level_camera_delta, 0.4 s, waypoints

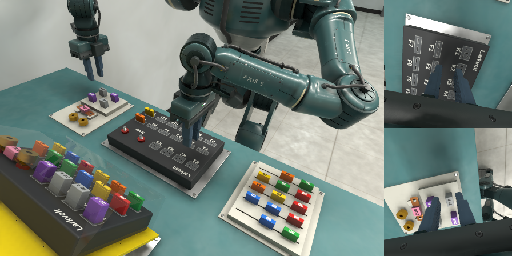R -298 377 746, 0 100 0, 54 0 84, 28. L 22 375 441, -1 100 0, -54 0 -84, 22. Base. Camera 1265, 4 61 79, 100 -7 0

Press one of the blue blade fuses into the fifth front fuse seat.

R500500500 L623506393500500499500
